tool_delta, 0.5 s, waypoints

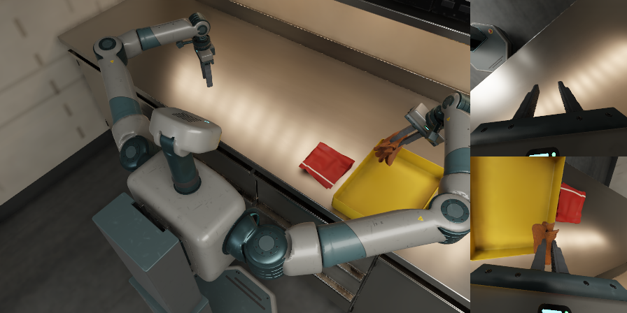R 472 985 840, -35 88 32, -65 -47 59, 12. L -193 1017 1264, -1 100 0, -34 0 94, 50. Base. Camera 2060, -6 77 63, 100 7 0

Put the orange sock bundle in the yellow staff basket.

R496412544500500500495 L500500500 B500500500
